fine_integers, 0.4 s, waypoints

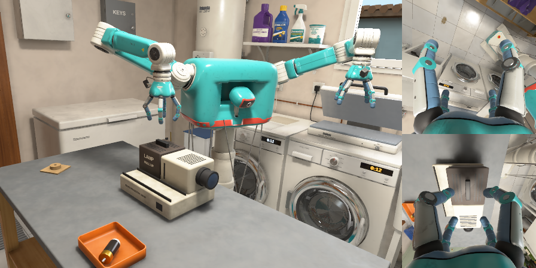R 279 -423 257, -1 2 -100, 42 91 2, 71, tips 0 -43 123, 42 0 123, 0 42 123, -42 0 123. L 521 217 337, 0 0 -100, 0 -100 0, 126, tips 0 73 123, 73 0 123, 0 -73 123, -73 0 123. Base. Camera 1220 -738 499, -86 43 -29, 43 90 5
27876,-42316,25741,-6648,-30592,-353,7099,0,-4263,12297,4166,0,12277,0,4176,12278,-4177,0,12263,52070,21668,33713,-31416,-11,26,12610,0,7272,12312,7280,0,12308,0,-7279,12309,-7280,0,12308,0,0,0

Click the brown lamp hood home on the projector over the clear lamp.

27980,-42310,27737,-6640,-30563,-353,7173,0,-4251,12308,4213,0,12272,0,4272,12279,-4236,0,12264,52104,21648,33706,-31417,-10,13,12610,0,7274,12311,7281,0,12307,0,-7282,12307,-7281,0,12307,0,0,-1
